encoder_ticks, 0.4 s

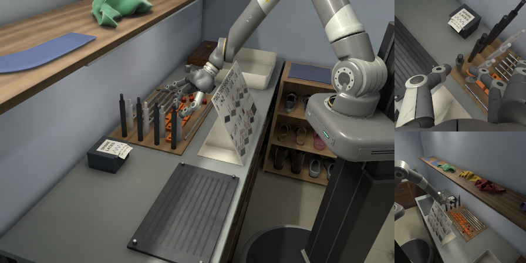R joints 69 39 29 118 57 24 -42, 566 -267 188, 61 21 -77, 33 -94 0, 40, tips 0 -33 176, 30 123 158, 0 30 178, -30 123 158. Torso joints 853. Base. Camera 676 863 820, -13 -83 -54, -99 12 5
2834,2493,2383,3390,2695,2320,1570,40,0,-33,176,30,123,158,0,30,178,-30,123,158,853,0,0,2048

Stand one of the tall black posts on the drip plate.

2821,2552,2398,3363,2727,2278,1553,40,0,-33,176,30,125,157,0,31,178,-30,125,157,853,0,0,2048
